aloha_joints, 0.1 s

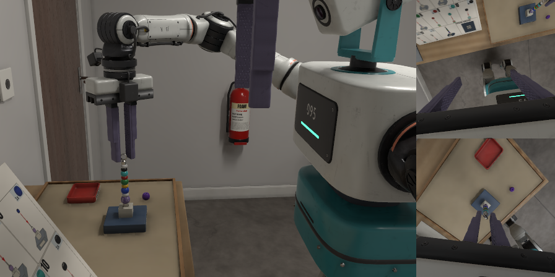R joints 120 29 -108 85 -64 90 -76, 498 -150 177, 0 -1 -100, -79 -61 0, 23. L joints 155 33 -102 101 -32 104 -111, 278 126 370, 0 0 -100, 0 -100 0, 128. Torso joints 350. Base. Camera 361 628 453, -5 -95 -29, -100 5 2
[2.712, 0.569, -1.785, 1.755, -0.553, 1.815, -1.930, 1.00, 2.089, 0.500, -1.888, 1.477, -1.125, 1.570, -1.329, 0.18, 0.350, 0.000, 0.000, 0.000]

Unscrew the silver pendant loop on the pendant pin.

[2.712, 0.568, -1.785, 1.755, -0.553, 1.815, -1.930, 1.00, 2.131, 0.489, -1.950, 1.478, -1.081, 1.532, -0.875, 0.18, 0.350, 0.000, 0.000, 0.000]
